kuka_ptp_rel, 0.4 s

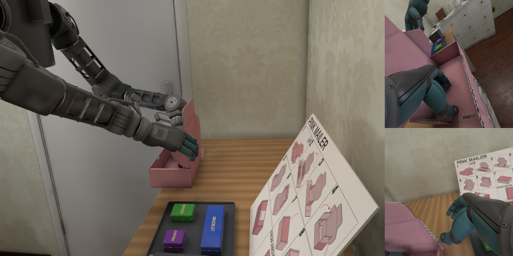R joints 63 56 -107 118 -11 -50 156, 498 -132 972, 33 62 -71, 88 -47 0, 46, tips 15 16 124, 21 78 126, 4 77 126, -13 78 121. L joints 20 25 -41 82 63 -60 -62, 475 87 838, 5 0 -100, -11 99 -1, 51, tips 16 -14 124, 21 -80 126, 4 -80 125, -12 -80 122. Torso joints 658. Base. Camera 535 -976 1283, -1 96 -28, 100 -1 -7

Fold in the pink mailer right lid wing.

R: PTP_REL {A1 -4.80, A2 -0.87, A3 2.66, A4 0.24, A5 -6.89, A6 -1.36, A7 -0.21}
R: GRIP(45.0)
R: SET_thumb({thumb_x -0.1, thumb_y 1.6, thumb_z 0.0})
R: SET_index({index_x 0.0, index_y -1.2, index_z -0.1})
L: PTP_REL {A1 0.01, A2 -0.04, A3 -0.01, A4 -0.13, A5 0.02, A6 0.05, A7 -0.10}
L: GRIP(36.0)
